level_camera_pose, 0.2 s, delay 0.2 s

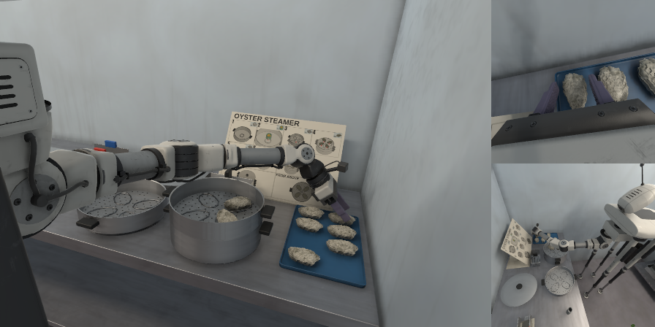R 331 439 757, 68 72 -18, -27 2 -96, 58. Base. Camera 483, 2 37 93, 100 -6 0
R583610439568572482473502404058 B500500500

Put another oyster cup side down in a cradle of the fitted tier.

R583614439568572483473502404018
